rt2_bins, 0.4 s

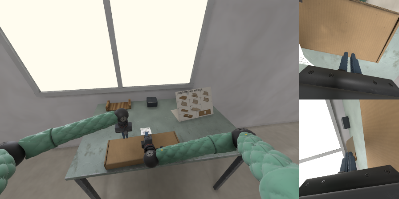R 671 -62 1003, 98 2 -21, -21 0 -98, 0. L 685 91 985, 0 0 -100, -3 100 0, 10. Base. Camera 153 -12 1650, 83 -12 -55, -14 -99 0

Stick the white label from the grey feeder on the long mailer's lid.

0 72 143 125 128 128 128 254 128 128 128 128 128 128 232 128 128 128
